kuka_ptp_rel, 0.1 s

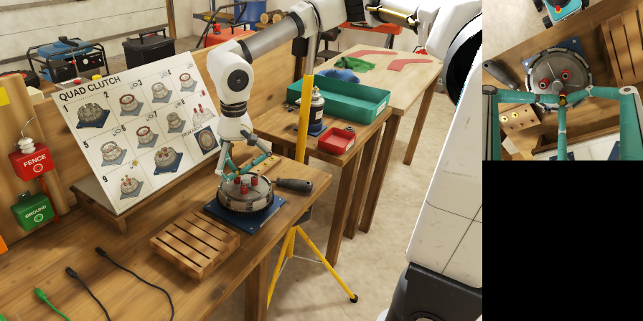R joints 97 44 -116 101 -92 71 -157, 478 -177 58, 0 -6 -100, 83 56 -3, 14, tips 0 -13 166, 12 7 166, -12 6 167. Torso joints 431. Base. Camera 59 414 591, 48 -69 -54, -82 -57 0

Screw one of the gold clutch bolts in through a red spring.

PTP_REL {A1 -0.24, A2 0.46, A3 0.14, A4 0.08, A5 0.14, A6 -0.53, A7 0.56}
GRIP(0.3)
